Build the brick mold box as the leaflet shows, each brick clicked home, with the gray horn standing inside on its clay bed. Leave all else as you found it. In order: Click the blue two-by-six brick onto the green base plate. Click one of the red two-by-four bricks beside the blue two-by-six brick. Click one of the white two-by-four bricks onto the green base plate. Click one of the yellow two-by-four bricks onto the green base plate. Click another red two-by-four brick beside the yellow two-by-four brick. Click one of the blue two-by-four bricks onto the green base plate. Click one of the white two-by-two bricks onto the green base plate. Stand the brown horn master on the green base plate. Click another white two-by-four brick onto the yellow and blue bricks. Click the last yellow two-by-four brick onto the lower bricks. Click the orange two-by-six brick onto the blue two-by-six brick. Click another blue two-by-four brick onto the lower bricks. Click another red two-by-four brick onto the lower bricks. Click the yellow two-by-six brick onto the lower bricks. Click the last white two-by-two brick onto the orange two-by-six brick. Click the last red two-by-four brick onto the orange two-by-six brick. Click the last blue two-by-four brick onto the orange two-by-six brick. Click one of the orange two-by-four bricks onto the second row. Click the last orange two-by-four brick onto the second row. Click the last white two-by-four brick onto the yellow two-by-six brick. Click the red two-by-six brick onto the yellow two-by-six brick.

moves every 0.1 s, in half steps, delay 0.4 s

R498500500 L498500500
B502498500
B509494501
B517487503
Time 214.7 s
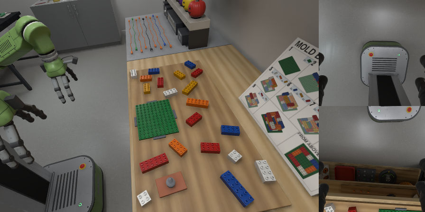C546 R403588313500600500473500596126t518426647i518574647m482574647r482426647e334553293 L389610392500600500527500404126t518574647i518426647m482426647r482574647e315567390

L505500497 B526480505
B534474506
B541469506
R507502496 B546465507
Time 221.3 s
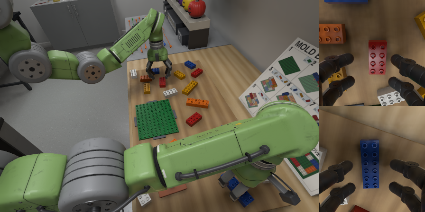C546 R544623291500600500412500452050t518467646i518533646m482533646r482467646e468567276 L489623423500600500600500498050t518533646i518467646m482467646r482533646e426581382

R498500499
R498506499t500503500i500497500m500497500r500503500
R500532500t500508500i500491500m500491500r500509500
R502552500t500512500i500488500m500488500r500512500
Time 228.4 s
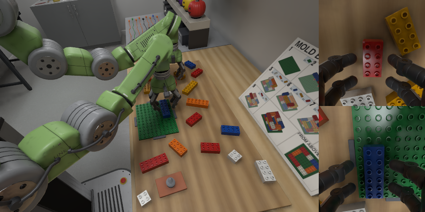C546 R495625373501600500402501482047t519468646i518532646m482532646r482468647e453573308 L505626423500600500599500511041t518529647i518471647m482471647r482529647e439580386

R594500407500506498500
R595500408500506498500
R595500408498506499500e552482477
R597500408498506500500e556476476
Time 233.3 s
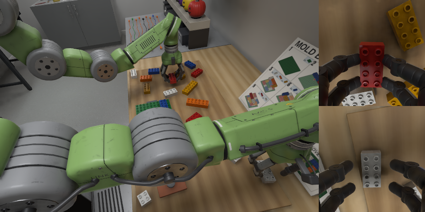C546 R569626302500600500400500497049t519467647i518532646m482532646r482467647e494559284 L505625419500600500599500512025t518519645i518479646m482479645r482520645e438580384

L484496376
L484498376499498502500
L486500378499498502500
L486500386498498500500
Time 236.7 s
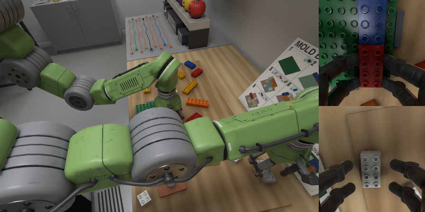C546 R569625302500600500400500497049t519467647i518532646m482532646r482467647e494558284 L497630353500600500599500517024t519519645i518479645m482479645r482519645e424590358

L494534501
hold
R502504501t500503500i500498501m500498501r500503500 L494530501t500476489i500536482m500536482r500466483
R503524503t500509500i500492501m500492501r500508500 L494518501t500492497i500514496m500514496r500487496
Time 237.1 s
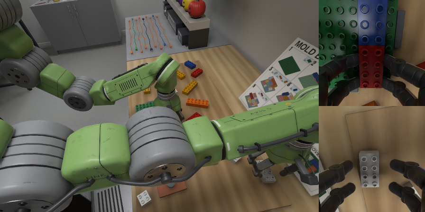C546 R569625302500600500400500497049t519467647i518532646m482532646r482467647e494558284 L497631353501600500599499517024t519519645i518479645m482479645r482519644e424591359

R503542505t500512500i500489500m500488500r500512500 L496506501t500501500i500500501m500500501r500500501
R501534504t500511500i500488500m500488500r500512500 L498502500t500501500i500499500m500499500r500501500
R500510500501500498500t500505499i500492498m500492498r500507498 L496502501t500502500i500499500m500499500r500501500
Rt500515494i500477491m500477491r500522491 L494496500t500502500r500502500
Rt500527486i500461479m500462479r500538480 L496488499t500506500i500496500m500496500r500507500
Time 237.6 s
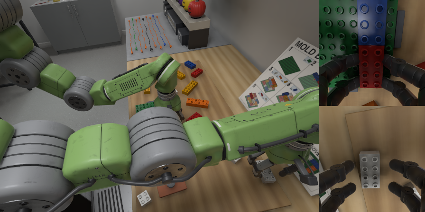C546 R569627302500600500400500497044t519471647i518531647m482531647r482469647e495559284 L497631353500600500599500517025t519519645i518478645m482479645r482520645e424591359

Rt500532483i500457475m500457475r500543475 L498476500t500511501i500491501m500491501r500511501
R498496500t500533482i500455473m500456473r500544473 L499470502i500492501m500491501
R498486500i500455472m500456472r500544473 L499472515500496500500t500506501m500494501
R494474501500502500500 L503478530500494500500t500502501
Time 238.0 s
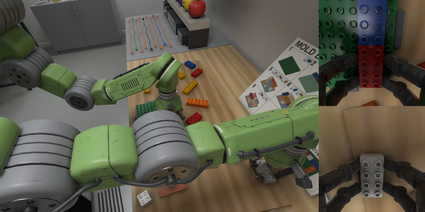C546 R570632302500600500400500497027t519479646i518522646m482521646r482478646e494561284 L497631353499600500599501517031t519522645i518475646m482476646r482522645e424590358

R483462508500506500500 L511486561500492500500
R465458517500514500500 L516492589500488500500
R436470534500528500500 L519498609500484500500
R407486550499542502500 L521500618500482500500
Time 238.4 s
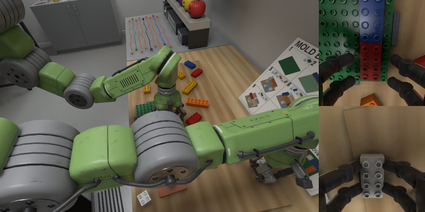C546 R570631302500600500400500497025t519481645i518521646m482520646r482480645e494560284 L498626354499600500598501518048t519532646i518468646m482468646r482532646e425588359

R387496561499554502500 L523498624501482498500
R377496568500558502500 L525498624501482498500
R371498569500560502500 L525500624501480498500
R373498569499562502500 L524500622501480498500
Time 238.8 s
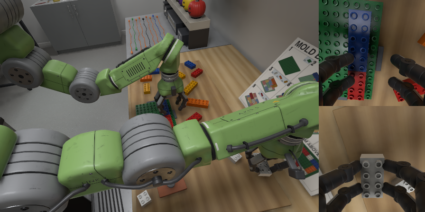C546 R563624306501600501400501508025t519481645i518521645m482520645r482480645e487563285 L501624371499600500597501526049t519533647i518467647m482467647r482533646e429586364

R374498566499562504500 L524500622502482500500
R372498567501560504500 L524500620502482500500
R373500569501560504500 L522500612503484497500
R374500566501560504500 L520500598503484495500
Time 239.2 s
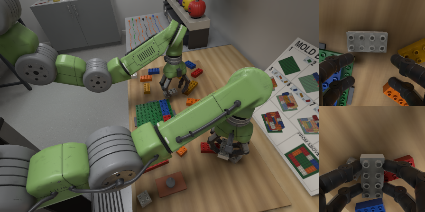C546 R538622320502600500412502547025t519481645i518521645m482520645r482480645e468574287 L507624397499600499592501539049t519533647i518467647m482467647r482533646e436583375

R382498562500556502500 L515498579503488497500
R394500555500550502500e462504503 L510498557501492498500
R416500544501540504500e472494505 L509500535501494498500
R437502530501530504500 L504500517
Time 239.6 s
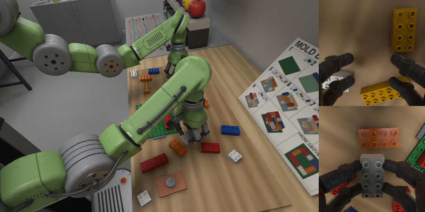C546 R516622332501600500436501577025t519481645i518521645m482520645r482480645e453580288 L511625419498600499587502550049t519533647i518467647m482467647r482533646e445576388

R459506518500518502500 L501500504
R478508510500510502500
R490506502
hold
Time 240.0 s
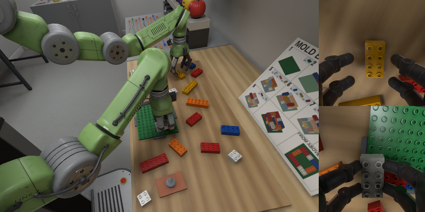C546 R491622346501600500473501596025t519481645i518521645m482520645r482480645e444582288 L515625436500600499582501557049t519533647i518467647m482467647r482533646e450569396

hold
hold
hold
hold
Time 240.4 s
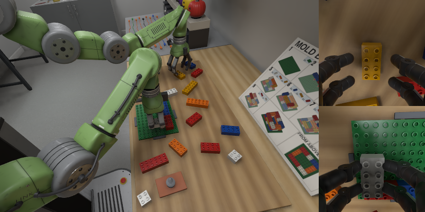C546 R485623349500600499482501598025t519481645i518521645m482520645r482480645e442583289 L515625437500600500582500557049t519533647i518467647m482467647r482533646e450569396

L499496496
hold
L499498496
L499498496
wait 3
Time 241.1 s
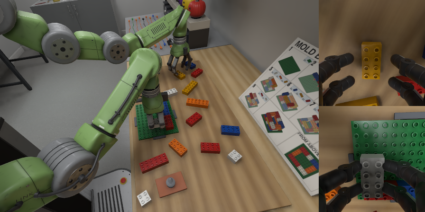C546 R485623349500600500482500598025t519481645i518521645m482520645r482480645e442583289 L515625437500600500582500557049t519533647i518467647m482467647r482533646e450569396

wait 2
R497514497500498500500
R497528495500496502500
R499530496
R501522498
R500514498
R498510499
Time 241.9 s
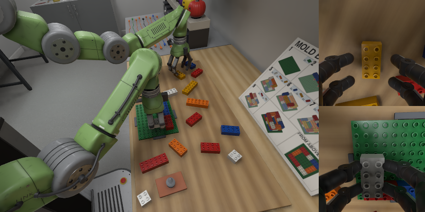C546 R485624349500600499481500598025t519481645i518521645m482520645r482480645e442584289 L515625436500600500582500557049t519533647i518467647m482467647r482533646e450569396

R497514497
R497524497
R497532495
R497538495
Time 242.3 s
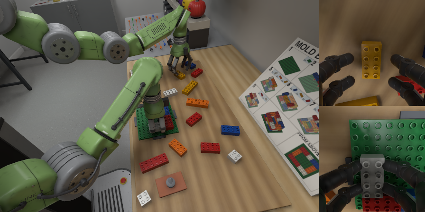C546 R485629348499600499480500598025t519481645i518521645m482520645r482480645e442586288 L515625436500600500582500557049t519533647i518467647m482467647r482533646e450569396

R497534495
hold
hold
R497518495t500517493i500475490m500475490r500525490 L500526502t500494500i500505500m500506500r500495500
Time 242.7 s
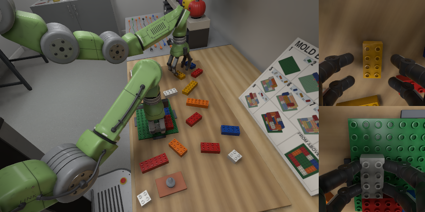C546 R485631348499600500480500598024t519481645i518521645m482520645r482480645e442587288 L515625436500600500582500557049t519533647i518467647m482467647r482533646e450569396

R499506496t500501500i500499500m500499500r500501500 L499544502500498500500t500489500i500511500m500511500r500490500
R500504498t500499500i500500501m500501500r500499500 L496536501t500488500i500512500m500512500r500489501
R497502497t500499500i500501500m500501500r500499500 Lt500493500i500511500m500511500r500489500
R497496495t500499500i500501500m500501500 L498498499t500495500i500505500m500505500r500496500
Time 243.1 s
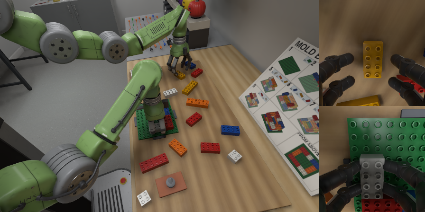C546 R485631349500600501481499598024t519481645i518521645m482520645r482480645e442587288 L515625436500600500582500557049t519533647i518467647m482467647r482533646e450569396

R497488497t500498500i500502500m500502500r500499500 Lt500499499i500502499m500502499
R498480499t500490500i500509500m500509500r500491500 Lt500486495i500519493m500519493r500481493
R500478498502498500500t500484501i500516501m500517501r500482501 L497496497t500474488i500535482m500535482r500465482
R504480499500490500500t500481501i500519501m500520501r500479501 L497486497t500468484i500543475m500542475r500457475
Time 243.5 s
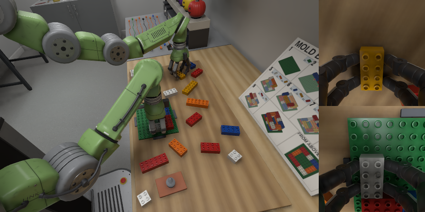C546 R485631349499600500480500598029t519478646i518523646m482522645r482477645e442587288 L515632437500600499582500558029t519522647i518477647m482478647r482523647e449571396

R511482503500478500500t500482501i500518501m500519501r500481501 L497476495r500459476
R525484508500458500500i500512500 L490472484500494500500t500470485i500541476m500541476r500460477
R536488512500440500500 L482472467500482500500t500471485r500460478
R545490514500426498500 L462474439500466502500m500541477
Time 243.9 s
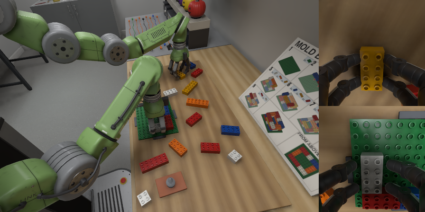C546 R485628349499600500480500598039t519472646i518528646m482527646r482473646e442586288 L515632437500600500582500558027t519521646i518479646m482479647r482522646e449571396

R547492515501416498500 L445476413500452502500
R549496515502412500500 L432482391500440500500
R549498515502414500500 L427488380498432500500t500470485i500542476m500542476r500459477
R549498517501414498500 L425492374497430503500
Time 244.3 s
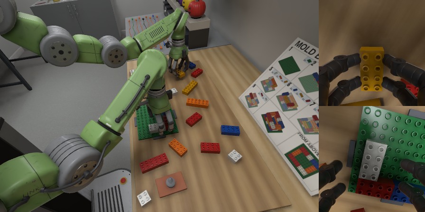C546 R490625350498600499453500588080t519452647i518548647m482548647r482452647e445582292 L513627434501600500578500562025t519520646i518479646m482480646r482521646e447573393

R551500516501414498500 L426494376497430503500
R552500518502414500500 L431498387497436503500
R549498517502414500500 L438500400497442503500
R545498516503420497500 L451500419497454505500
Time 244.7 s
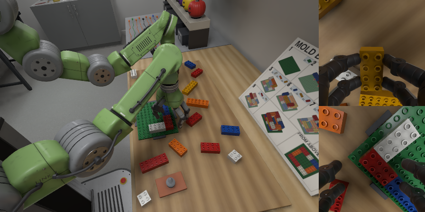C546 R501624354499600499410499544081t519451647i518549647m482548647r482451647e452577297 L500622413502600501547498588025t519520646i518479646m482480646r482520646e433584380

R541498515503428497500 L462502437499466502500
R532502511502444500500 L476506461499478502500
R524504506502458500500 L486510479499488502500
R514506505501474498500 Le486476495
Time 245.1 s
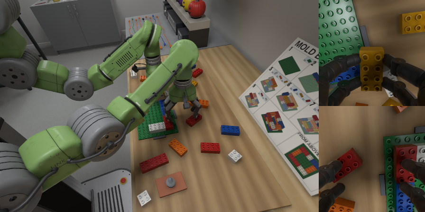C546 R510624358499600499401499490081t519451647i518549647m482548647r482451647e460571303 L487621392502600501507499600025t519520646i518479646m482480646r482520646e416588368

R507506502501486498500 L497502497
Lt500471485m500541476r500460478
hold
hold
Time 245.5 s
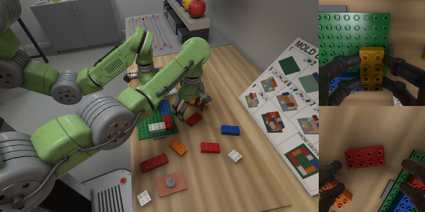C546 R519624360499600500417499445081t519451647i518549647m482548647r482451647e465567306 L480622381500600501484499599025t519520646i518479646m482480646r482520646e410588364

R500498498500500500500
hold
hold
hold
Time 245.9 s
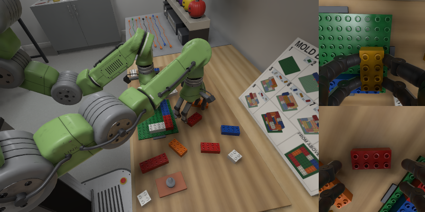C546 R520625361500600500422500437081t519451647i518549647m482548647r482451647e466567306 L480623380500600500483500599025t519520646i518479646m482480646r482520646e409588364

hold
L500514498498502500500
L500528498e498512500
L500530500e496510499
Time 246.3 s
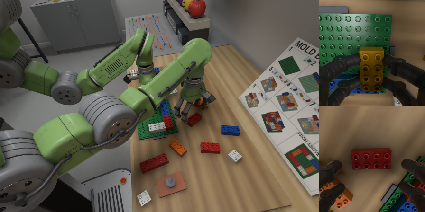C546 R520625361500600500422500437081t519451647i518549647m482548647r482451647e466567307 L480623380500600500483500599025t519520646i518479646m482480646r482520646e409588364

L500522500500502498500e496506499
L500514500e498504500
L500510498e498502500
L497516497
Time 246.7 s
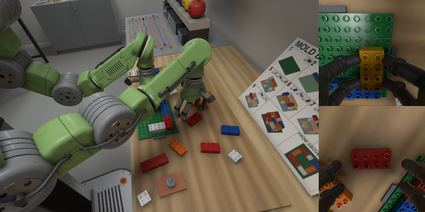C546 R520625361500600500422500437081t519451647i518549647m482548647r482451647e466567306 L480627380499600499484501599025t519520646i518479646m482480646r482520646e409589365

L495522497
L495532497t499470485i500543475m500542475r500459477
L495538497t499469484m500543475r500458475
hold
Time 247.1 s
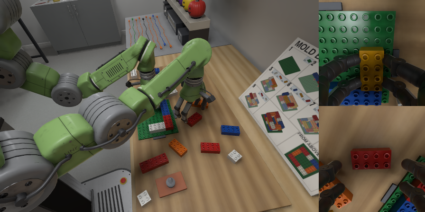C546 R520625361500600500422500437081t519451647i518549647m482548647r482451647e466567306 L480630380500600499485501599025t519520646i518479646m482480646r482520646e408590364

Lt500468483i500545473m500545473r500456473
R502502501 L495534497t500467482i500545472m500545471r500455472
Li500546472
hold
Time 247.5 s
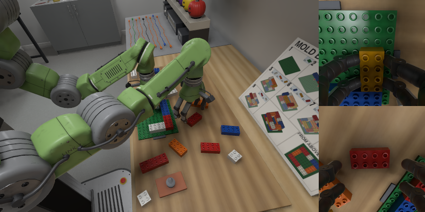C546 R520625361500600500422500437081t519451647i518549647m482548647r482451647e466567307 L480631380502600500485501599024t518520645i518479645m482480645r482520645e408591364

R502504501t500503500i500497500m500498500r500502500 L493530498t500474488i500537481m500536481r500464481
R502524501t500509500i500492500m500492500r500508500 L496518499t500491497i500514496m500514496r500486496
R502542501t500512500i500488500m500488500r500511500 L498504499t500501500i500500501m500500501r500500501
R502534501i500488500m500488500r500512500 L498502499499500502500t500501500i500499500m500499500r500501500
R500512500t500510500i500488500m500488500r500512500 L498502499t500501500i500499500m500499500r500501500
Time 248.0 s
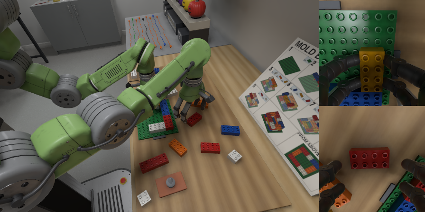C546 R520625361500600500422500437081t519451647i518549647m482548647r482451647e466567307 L480631380501600500485500599024t519520645i518479645m482480645r482521645e408592364

Rt499500500i500500499m500488500r500512500 L498494499t500501500i500499500m500499500r500501500
R497500497i500501500m500488500r500512500 L498486499t500506500i500495500m500494500r500506500
Rm500488500r500513500e502502500 L498476499t500514500i500487500m500486500r500513500e502478500
Rm500487500r500513500 L498470500500502500500t500518501i500482500m500481500r500518500
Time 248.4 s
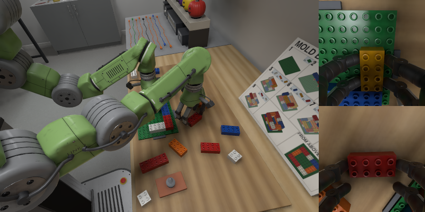C546 R521632361500600500422500437061t519462647i518539647m482537647r482462647e466569307 L480631380500600499485501599029t519522645i518477646m482478646r482523646e408591364

Rt501507499i500490499m500492498r500508498 L499472511500510500500t500519501i500481500m500480500r500519501
Rt501523494i500467492m500475488r500525488 L498480525500520500500t500514501i500485501m500485501r500516501
Rt500536488i500451481m500462476r500538476 L498486552500540500500m500491500
Rt500539485i500447476m500463475r500537475 L499494579502560500500i500495500
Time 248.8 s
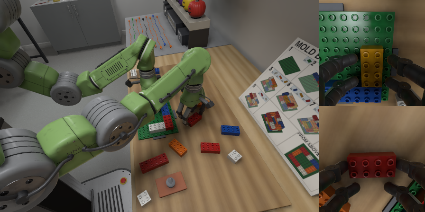C546 R521632361500600500422500437063t518461647i518540647m482524647r482476647e466570307 L480627380500600499485501599046t519531646i518470646m482470646r482530646e408589364

Rt500540485i500446475m500472482r500528482 L498498599502576500500
L498500608502584500500
L497500612502586500500
R498496499 L499500612501586498500
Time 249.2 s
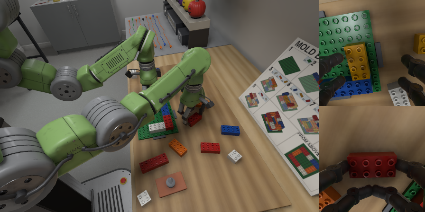C546 R520632361500600500422500437057t518465646i518537646m482505639r482495639e466570307 L480624389500600498507502600080t519548647i518452647m482452647r482548647e410584366

R498484499 L499500612501586498500
R496472499 L498500610503584497500
R486462501500492500500 L496500602503578497500
R470460503500484500500 L498500591501572498500
